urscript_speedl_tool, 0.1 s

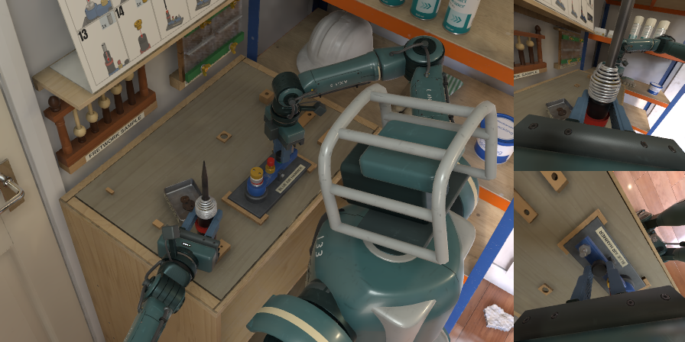R 103 1131 1026, 0 100 0, 47 0 -88, 26. L -61 1014 750, 32 9 94, 95 0 -33, 35. Base. Camera 2101, 3 76 65, 100 -4 0

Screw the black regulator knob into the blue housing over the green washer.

speedl(in_tool([0.003, 0.001, 0.002, -0.04, 0.01, -0.45]), a=5) # right
rq_move(216) # right
speedl(in_tool([0.000, 0.000, 0.000, 0.00, 0.00, 0.00]), a=5) # left
rq_move(195) # left
set_base([0.000, 0.000, 0.00])
